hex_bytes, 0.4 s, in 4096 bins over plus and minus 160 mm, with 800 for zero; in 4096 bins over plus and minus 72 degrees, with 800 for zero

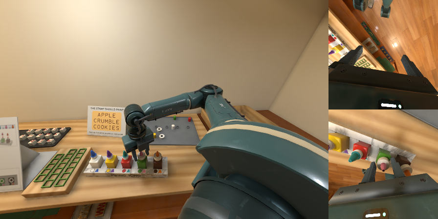R -99 415 302, 0 100 0, 85 0 53, 42. L -318 240 -13, 0 100 0, -67 0 -74, 110. Base. Head -48 31. Camera 520, 0 52 85, 100 0 0

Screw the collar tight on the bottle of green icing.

8028008047FD8032B99DE800800800800800800000800800800800800
